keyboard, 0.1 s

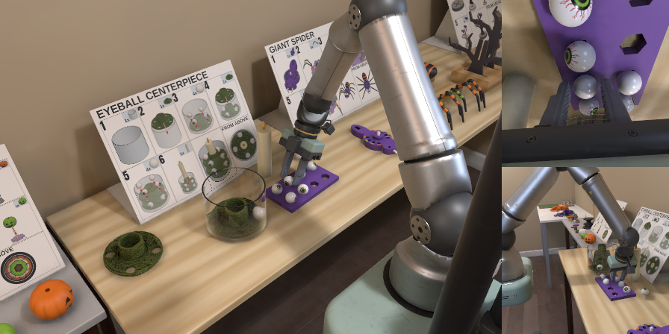R 79 755 968, -32 91 -28, 67 0 -75, 35. Base. Camera 788, -2 60 80, 100 4 0

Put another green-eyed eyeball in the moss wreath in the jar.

> f1
